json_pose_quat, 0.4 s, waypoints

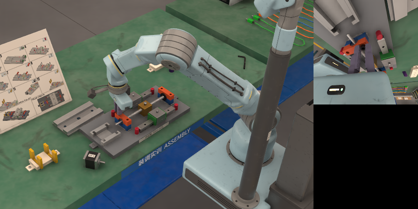R 480 247 78, 0 1 -100, 97 -26 0, 11. Base. Camera -554 1141 1217, 53 -56 -63, -70 -71 4
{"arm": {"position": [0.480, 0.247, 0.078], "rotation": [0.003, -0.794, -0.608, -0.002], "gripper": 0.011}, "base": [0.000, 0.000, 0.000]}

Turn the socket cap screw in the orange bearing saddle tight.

{"arm": {"position": [0.479, 0.245, 0.076], "rotation": [0.004, -0.866, -0.500, 0.000], "gripper": 0.000}}
